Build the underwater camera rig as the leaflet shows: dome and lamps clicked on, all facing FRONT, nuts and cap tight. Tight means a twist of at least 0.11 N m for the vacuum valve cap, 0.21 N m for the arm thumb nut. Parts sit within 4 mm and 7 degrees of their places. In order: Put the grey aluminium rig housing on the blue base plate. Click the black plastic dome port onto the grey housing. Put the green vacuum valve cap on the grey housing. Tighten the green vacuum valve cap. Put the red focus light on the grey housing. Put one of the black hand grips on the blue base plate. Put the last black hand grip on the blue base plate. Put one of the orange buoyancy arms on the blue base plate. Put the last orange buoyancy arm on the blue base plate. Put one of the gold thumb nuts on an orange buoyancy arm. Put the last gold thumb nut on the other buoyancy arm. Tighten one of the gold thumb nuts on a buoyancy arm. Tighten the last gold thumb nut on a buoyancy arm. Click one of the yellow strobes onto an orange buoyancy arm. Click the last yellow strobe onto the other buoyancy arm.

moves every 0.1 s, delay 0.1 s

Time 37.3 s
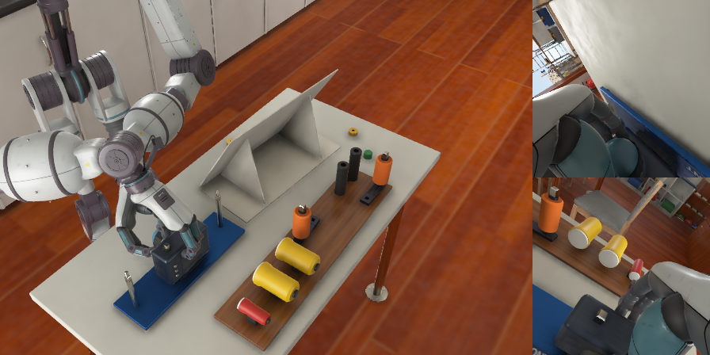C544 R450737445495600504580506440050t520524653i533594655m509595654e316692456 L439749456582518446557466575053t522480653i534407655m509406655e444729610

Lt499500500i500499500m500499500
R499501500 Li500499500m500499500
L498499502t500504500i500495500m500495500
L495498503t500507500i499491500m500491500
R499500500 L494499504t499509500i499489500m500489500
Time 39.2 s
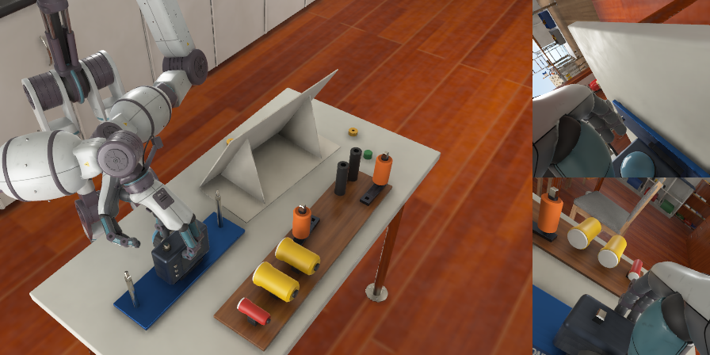C544 R450736445495600503580506440059t521519653i534599655m509599655e316691456 L427746464582518446557465575077t521491653i534394655m509393655e437731616

R499472495500497500500i501505500m500505500
R496469487500492500500i501500500m500500499
R491471476500486499500t501499500m500499500
R485475465501479499500m500499500
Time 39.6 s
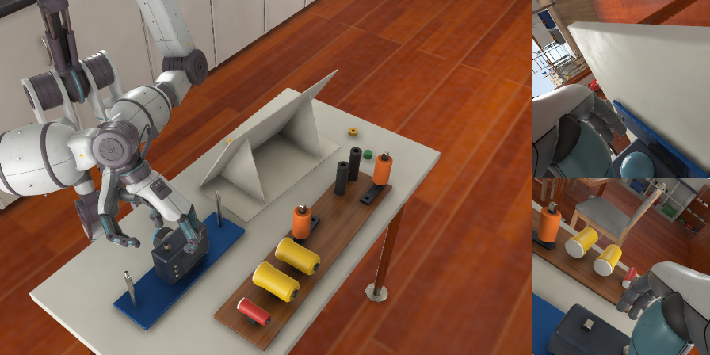C544 R450728443495600503582505442077t521510653i534608655m509608655e315687452 L427746464582518446557465575077t521491653i534394655m509393655e437731616

R481478457501473499500
R479479453501470498500
R479479452501469497500
R478480452501469498500
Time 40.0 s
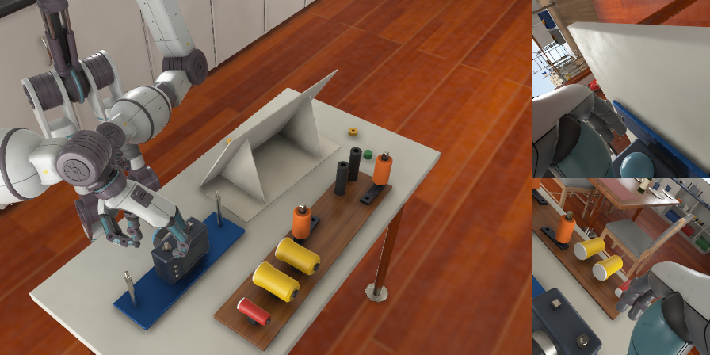C544 R443717427495600501597505476077t522509653i534607655m509606655e307675445 L427747464582518446557465575077t521491653i534394655m509393655e437731616

R478480451501470498500
R479480452501470498500
R479480452501470498500
R481482455501471499500
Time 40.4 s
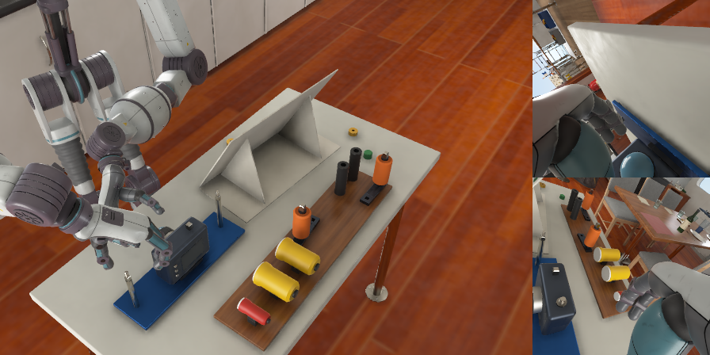C544 R434709408498600499598502518077t522509653i534607655m509606655e306666441 L427747464582518446557465575077t521491653i534394655m509393655e437731616

R483484460500475499500
R488488472500481500500
R492492482500488500500
hold
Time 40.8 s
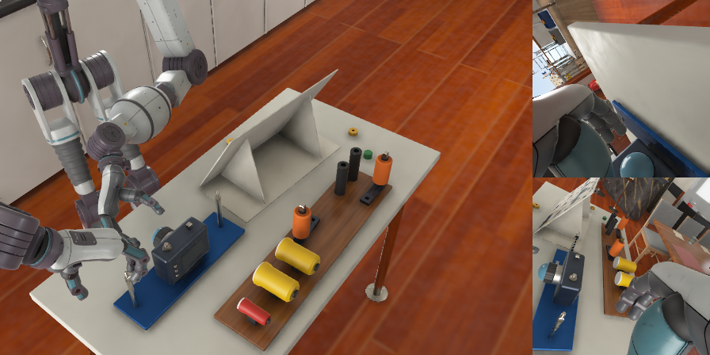C544 R427702392501600499586499550077t522509653i534607655m509606655e315661437 L427747464582518446557465575077t521491653i534394655m509393655e437731616

R498499497
R500500500
hold
hold
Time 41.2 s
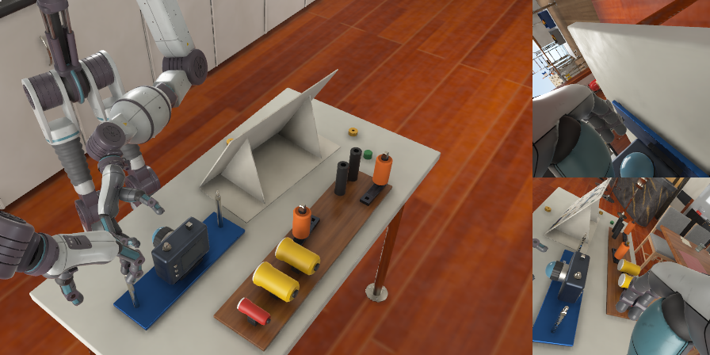C544 R426701390501600500584499554077t522509653i534607655m509606655e317660437 L427747464582518446557465575077t521491653i534394655m509393655e437731616

Le510497496
Le524493490
L500500499e534489485
Le536487483
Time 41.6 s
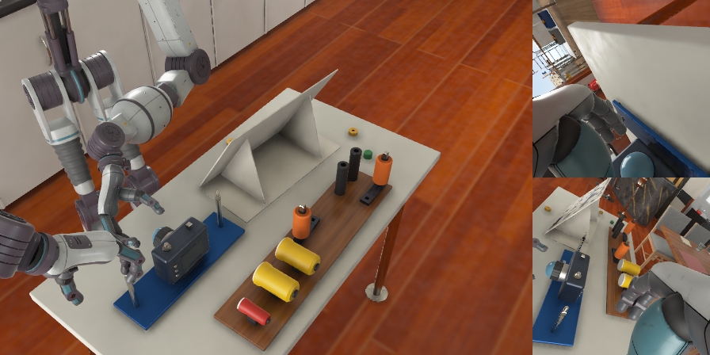C544 R426701390501600499584500554077t522509653i534607655m509606655e317659437 L427747464582518446557465575077t521491653i534394655m509393655e441730614

Le536486482
L500500500e534485481
Le533483480
Le532482479
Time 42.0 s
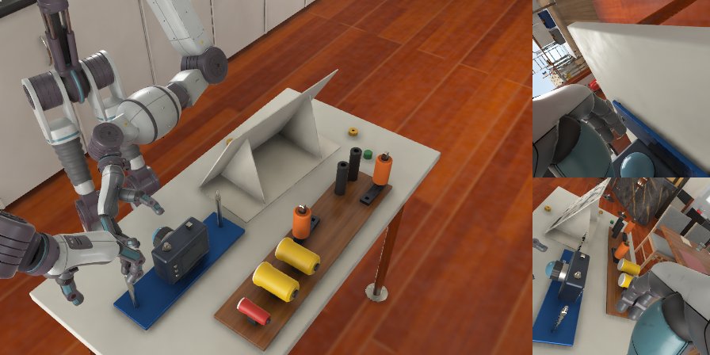C544 R426701390501600499584500554077t522509653i534607655m509606655e317660437 L427747464582518446556465575077t521491653i534394655m509393655e455725607

Le530481478
Le528481478
Le527480477
L500500500e526479476
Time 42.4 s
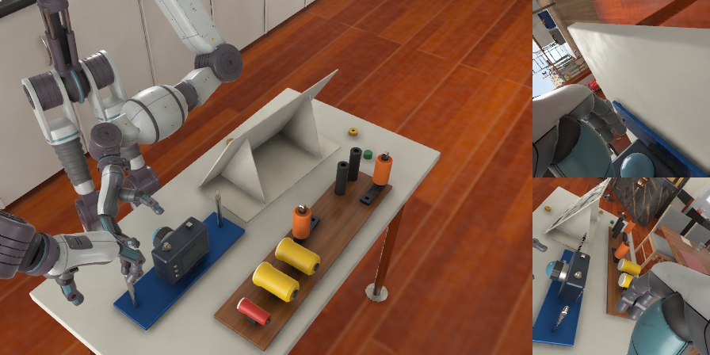C544 R426702390501600500584500554077t522509653i534607655m509606655e317660437 L427747464582517446557466575077t521491653i534394655m509393655e467717598

Le524478475
Le523477474
Le521476474
Le519476473
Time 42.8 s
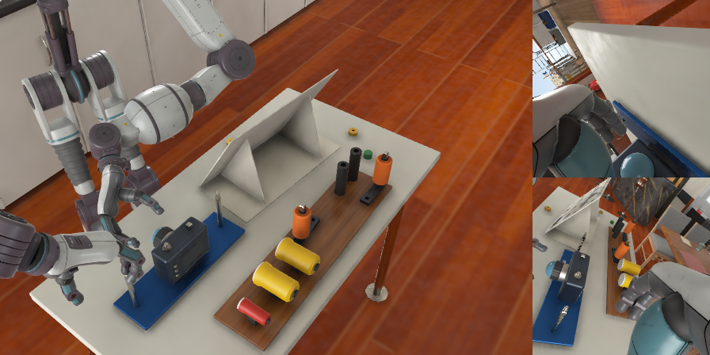C544 R426701390501600499584500554077t522509653i534607655m509606655e317659437 L427746464582517446556465575077t521491653i534394655m509393655e477708588

Le517475473
Le514478476
hold
L500501500501500501500
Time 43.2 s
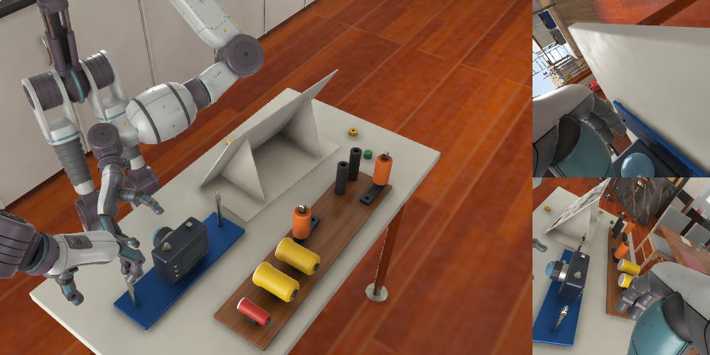C544 R426701390501600499584500554077t522509653i534607655m509606655e317659437 L427746464582517446557466575077t521491653i534394655m509393655e483699578

hold
hold
hold
hold
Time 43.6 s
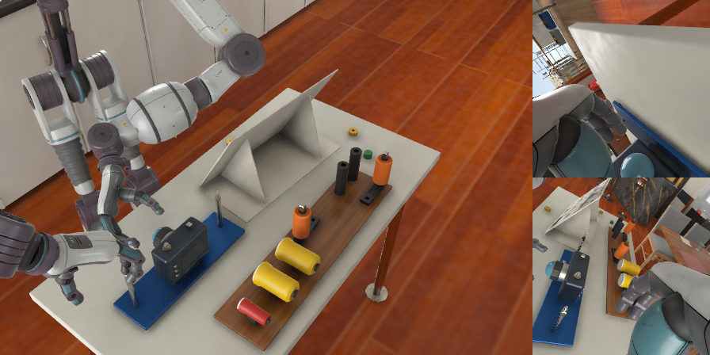C544 R426701390501600499584500554077t522509653i534607655m509606655e317660437 L427747464582518446557466575077t521491653i534394655m509393655e484698577

L501493499t500497500i500503500m500504500
L502483498500500501500t500493500i500506500m500507500e507492497
L505469497501500503500t500490500i500509500m500510500e512486495
L508459496502499504500t500489500i500511500m500511500e516481495
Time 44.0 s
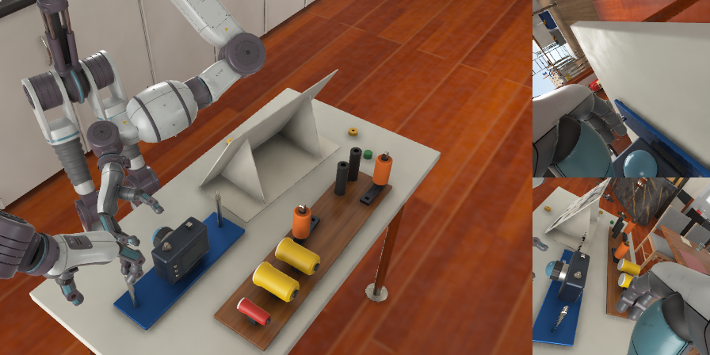C544 R426701390501600499584500554077t522509653i534607655m509606655e317660437 L427744463582519446557466575071t522488653i534396655m509397655e485697576

L516455496503499504500t500490500i500511500m500511500e520477498
L525456496502499504500t500491500i500505500m500506500e524473503
L537462496502499503500t500498500i500505500m500505500
L544467496502500503500t500498500i500503500
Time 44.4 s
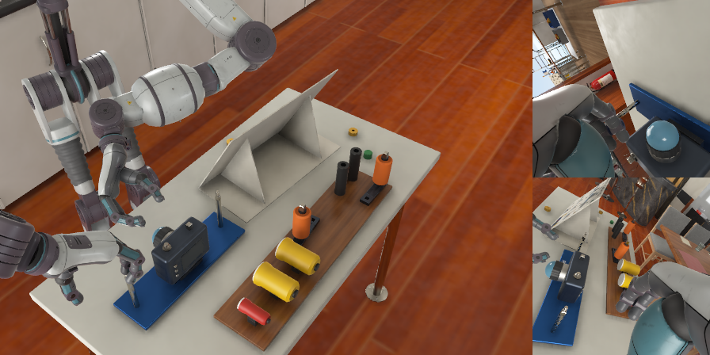C544 R426701390501600499584500554077t522509653i534607655m509606655e317659437 L433727462581525447558467574047t522476653i534408655m509409655e493688576

L549470497502500504500t500498499m500503499
L551472498503499505500t500488498i499507499m500506498
R500500500 L552474499505499508500t500498500i500501500m500500499e530461523
L553477500507499511500m500499501e530457525
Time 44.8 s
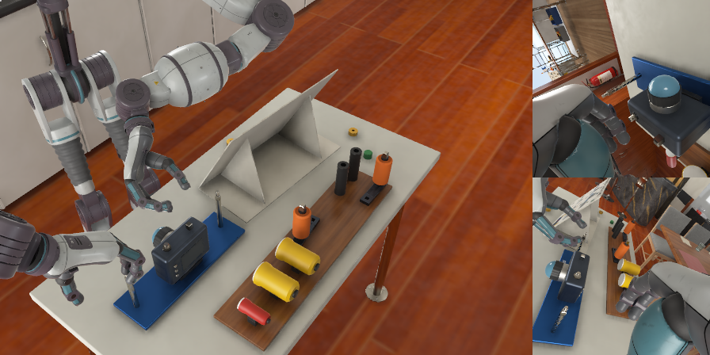C544 R426701390501600500584500554077t522509653i534607655m509606655e317660437 L449716461580530448560467573041t522473653i534411655m509412654e505675584

L555480502508499515500m500497501e528455529
L556483506510498517500e525456531
L555488512511498520500e522456533
L552493517512498521500
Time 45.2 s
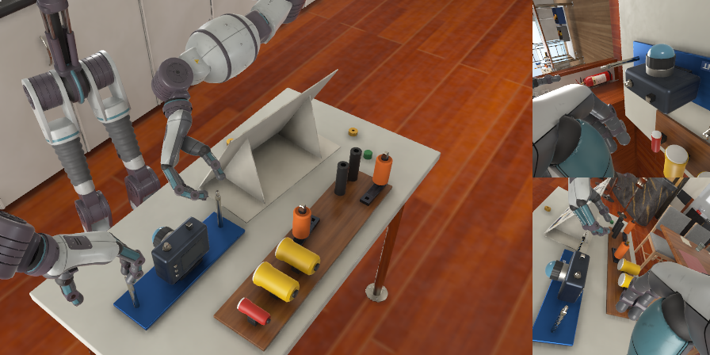C544 R426701390501600499584500554077t522509653i534607655m509606655e317660437 L473707462573550454564471571039t522472653i534412655m509412654e516658595

L550500523512498521500
L549503527512498520500
L547506531510498517500
L546507532507499512500
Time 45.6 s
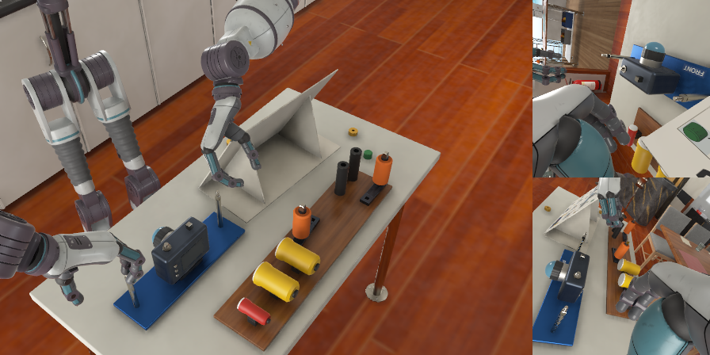C544 R426701390501600499584500554077t522509653i534607655m509606655e317660437 L492707471557575466570479568040t522472653i534412655m509412654e522643609

L544509534505499508500
L544508534504499506500e500487535
L544508535503499506500e499488533
L544508535503500506500e498490531
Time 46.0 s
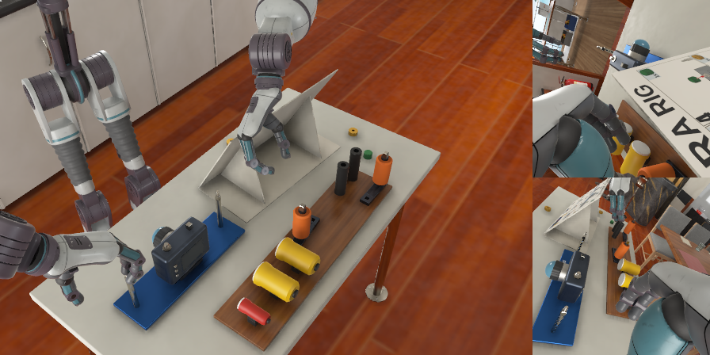C544 R426702390501600500584500554077t522509653i534607655m509606655e317660437 L510710485546584472571483568040t522472653i534412655m509412654e523637624

L543511536504500506500
L543509536504499506500
L543509537504499506500
L543509537504499506500
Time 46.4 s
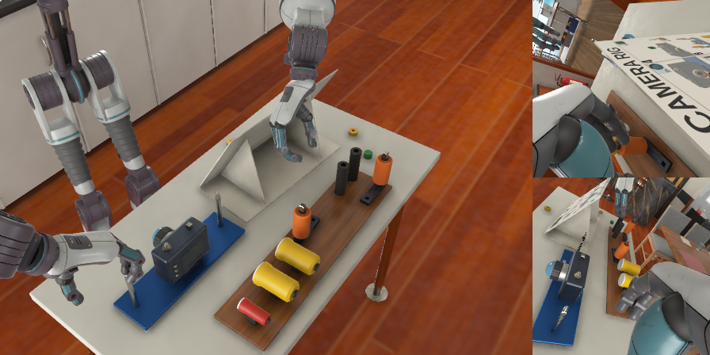C544 R426701390501600499584500554077t522509653i534607655m509606655e317660437 L527713499539589476573486567040t522472653i534412655m509412654e522634636

L542510537504499506500e497497516
L543509536504499506500
L543509536504500506500
L542510537504500506500
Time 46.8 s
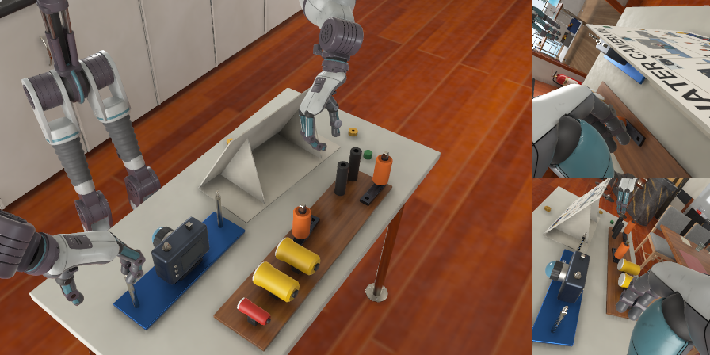C544 R426701390501600499584500554077t522509653i534607655m509606655e317660437 L544717515531593481573489568040t522472653i534412655m509412654e521633643

L542512537504499506500
L542512536504499505500e500501500
L541514535503499504500e500501498
L541515534503499502500
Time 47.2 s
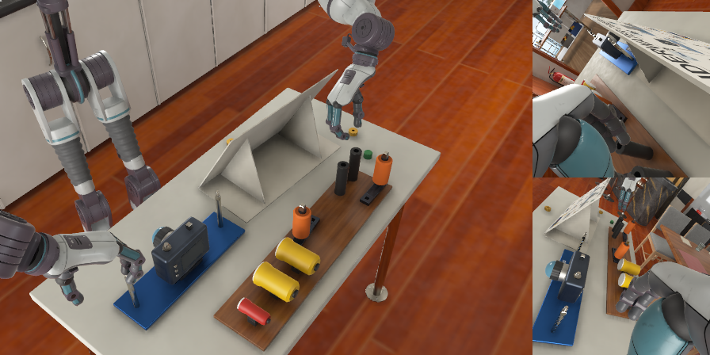C544 R426701390501600499584500554077t522509653i534607655m509606655e317660437 L560721530523596485574493567040t522472653i534412655m509412654e520635646

L539519533503499502500
L535523530503500503500
L527531523504500506500
L518538516506499508500e503519468
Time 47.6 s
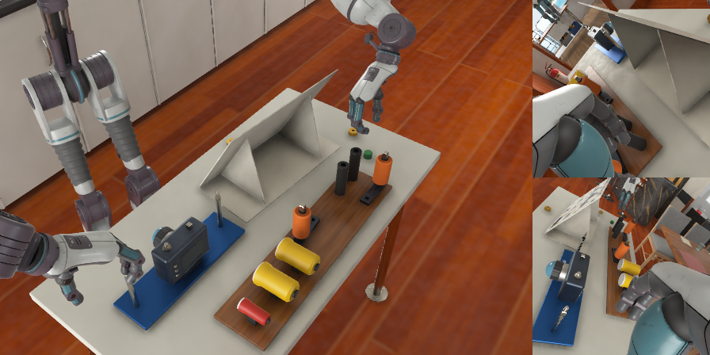C544 R426702390501600499584500554077t522509653i534607655m509606655e317660437 L576729543519597488574494567040t522472653i534412655m509412654e520638643

L507544508507499510500e503523459
L502543503508499510500e501525455
L499533500506499508500e499522461
L499521500504499505500
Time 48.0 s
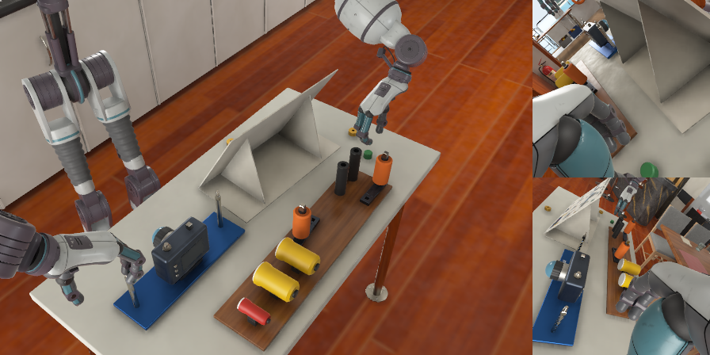C544 R426702390501600499584500554077t522509653i534607655m509606655e317660437 L580743548507600494574499568040t522472653i534412655m509412654e520647628

L499509501503499502500
hold
hold
hold
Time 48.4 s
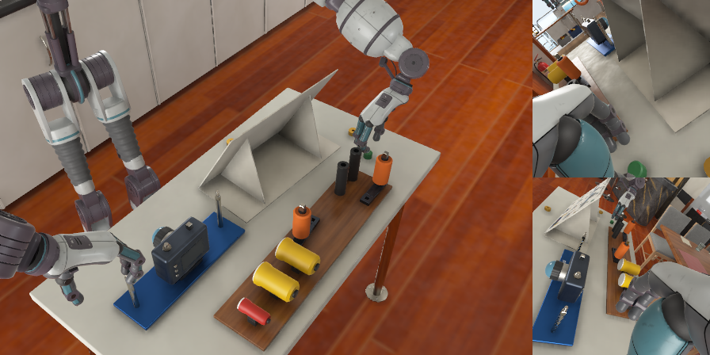C544 R426701390501600499584500554077t522509653i534607655m509606655e317660437 L579751549500600500573500568040t522472653i534412655m509412654e520651621

hold
L500505500
L500509500
L500517501
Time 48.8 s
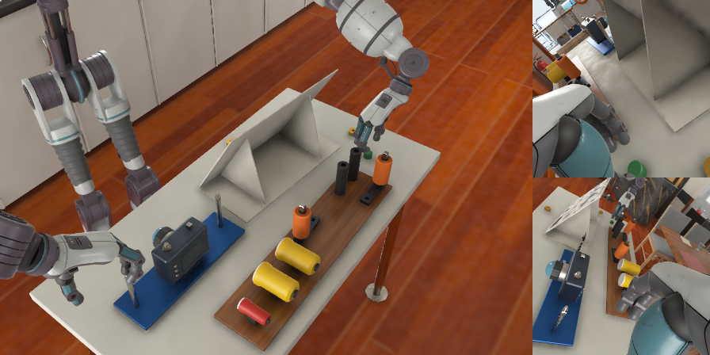C544 R426701390501600499584500554077t522509653i534607655m509606655e317659437 L579751548500600500573500568040t522472653i534412655m509412654e520652621

L500522500499500500500
L500524500
L500521500
L500513499
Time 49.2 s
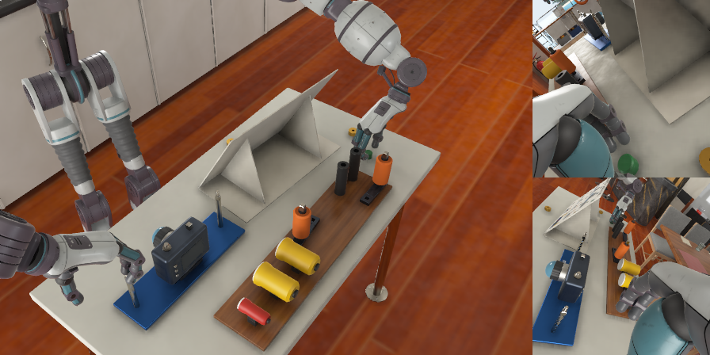C544 R426702390501600499584500554077t522509653i534607655m509606655e317660437 L579759549500600499573501568040t522472653i534412655m509412654e518657616

L500507500
L499504500
hold
Lt499500500i500499500
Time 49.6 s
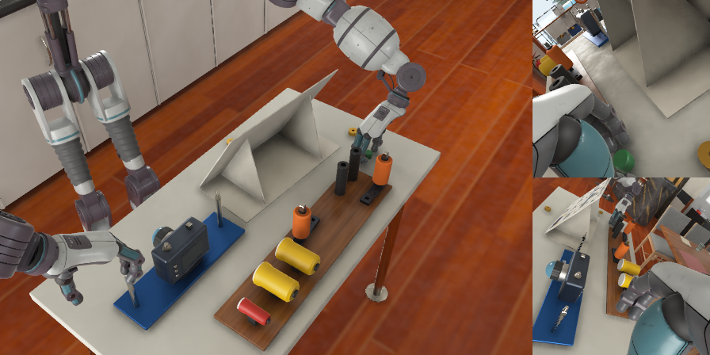C544 R426701390501600499584500554077t522509653i534607655m509606655e317659437 L579762548500600499573500569040t522472653i534412655m509412654e517659613

hold
hold
L500503500t500496500i500504500m500503500
L500502500t500492500i500508500m500507500
Lt500489500i500511500m500510500
